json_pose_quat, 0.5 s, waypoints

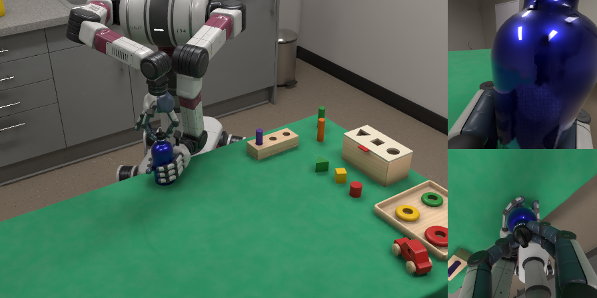R 550 109 178, 0 0 -100, 10 -100 0, 23, tips 0 -20 144, 23 17 145, 0 21 146, -23 86 141. L 598 109 54, 97 -24 -5, -24 -97 0, 24, tips 0 38 143, 23 -3 145, 0 -4 145, -23 -5 145. Camera 2053 674 1100, -83 -20 -53, -22 97 -2
{"right": {"position": [0.550, 0.109, 0.178], "rotation": [0.001, 0.999, 0.048, -0.002], "gripper": 0.023, "thumb": [0.000, -0.020, 0.144], "index": [0.023, 0.017, 0.145], "middle": [0.000, 0.021, 0.146], "ring": [-0.023, 0.086, 0.141]}, "left": {"position": [0.598, 0.109, 0.054], "rotation": [0.084, 0.718, -0.090, 0.685], "gripper": 0.024, "thumb": [0.000, 0.038, 0.143], "index": [0.023, -0.003, 0.145], "middle": [0.000, -0.004, 0.145], "ring": [-0.023, -0.005, 0.145]}}

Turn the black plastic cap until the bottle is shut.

{"right": {"position": [0.554, 0.113, 0.178], "rotation": [0.002, 0.867, -0.498, -0.001], "gripper": 0.008, "thumb": [0.000, 0.003, 0.134], "index": [0.023, 0.002, 0.139], "middle": [0.000, -0.001, 0.139], "ring": [-0.023, 0.079, 0.145]}, "left": {"rotation": [0.084, 0.717, -0.089, 0.686], "gripper": 0.010, "thumb": [0.000, 0.023, 0.142], "index": [0.023, 0.011, 0.139], "middle": [0.000, 0.012, 0.138], "ring": [-0.023, 0.009, 0.139]}}
